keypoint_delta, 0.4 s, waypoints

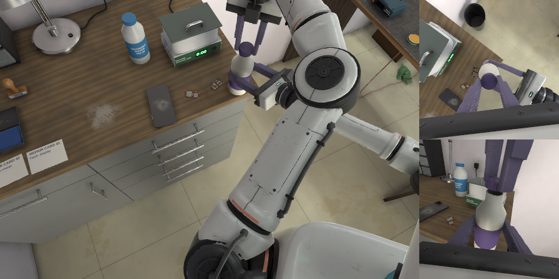R 118 676 523, -62 34 71, 75 0 66, 65. L 120 573 522, 0 100 0, 95 0 -32, 40. Camera 765, 3 92 39, 100 -3 0

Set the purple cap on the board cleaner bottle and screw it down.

R500500500506500506494501495 L500509500462500513538500487
